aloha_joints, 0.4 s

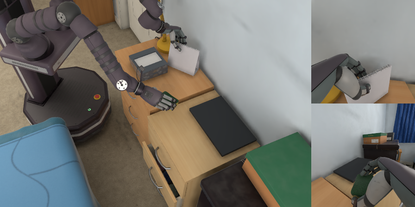R joints -14 59 -40 83 142 31 -92, 810 -180 74, 50 50 -71, 83 -51 23, 66, tips 16 2 139, 21 80 140, 4 87 141, -13 94 136, -27 80 121. L joints -15 50 -8 78 100 -41 -36, 782 132 134, 54 -21 -82, -37 -93 -1, 15, tips 15 -27 139, 21 -56 140, 4 -56 140, -12 -54 137, -28 -54 121. Torso joints 410. Camera 1047 -1048 1169, -20 59 -78, 94 33 0
[-0.270, 0.865, -0.140, 1.355, 1.745, -0.710, -0.624, 0.13, 0.015, -0.027, 0.139, 0.021, -0.056, 0.140, 0.004, -0.056, 0.140, -0.012, -0.054, 0.137, -0.028, -0.054, 0.121, -0.247, 1.029, -0.706, 1.452, 2.485, 0.546, -1.608, 0.58, 0.016, 0.002, 0.139, 0.021, 0.080, 0.140, 0.004, 0.087, 0.141, -0.013, 0.094, 0.136, -0.027, 0.080, 0.121, 0.410]

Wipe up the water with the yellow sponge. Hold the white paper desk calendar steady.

[-0.270, 0.865, -0.140, 1.355, 1.745, -0.710, -0.624, 0.00, 0.015, -0.032, 0.139, 0.021, -0.055, 0.140, 0.004, -0.054, 0.140, -0.013, -0.053, 0.137, -0.028, -0.054, 0.121, -0.132, 1.129, -0.704, 1.164, 2.537, 0.332, -1.512, 0.45, 0.015, 0.007, 0.139, 0.021, 0.080, 0.140, 0.004, 0.083, 0.141, -0.013, 0.092, 0.136, -0.027, 0.081, 0.121, 0.410]
